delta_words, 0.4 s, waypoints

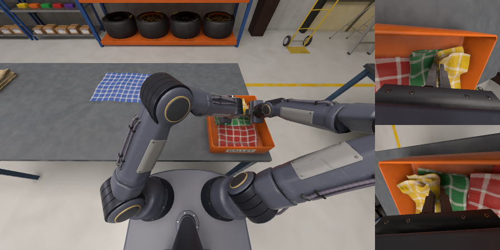R 333 574 429, -5 86 50, 0 50 -87, 10. L 191 574 428, 5 86 50, 0 -50 86, 4. Base. Head 0 58. Camera 1451, 0 85 53, 100 0 0

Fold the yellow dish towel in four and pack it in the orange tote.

R down 8 near 19 tipaway 0 close 5 L down 8 near 18 tipaway 0 close 4 B500500500 E500500
